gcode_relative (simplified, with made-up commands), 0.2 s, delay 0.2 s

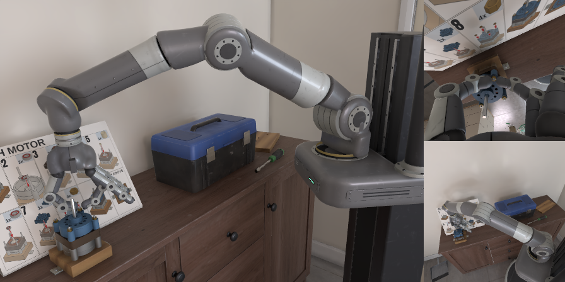R 756 63 116, -1 0 -100, -95 -32 1, 7, tips 0 -16 158, 30 121 161, 0 14 161, -30 121 160. Base. Camera 473 915 555, -7 -95 -31, -100 8 -3

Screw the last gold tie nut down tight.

G91 G1 X-0.5 Y0.5 Z0.1 A-0.1 B-0.1 C-16.5 S0.0
M100 (thumb) 0.0 -1.2 -1.7
M100 (index) 0.0 -2.2 2.3
M100 (middle) 0.0 -2.0 -3.1
M100 (ring) 0.0 -2.7 2.2
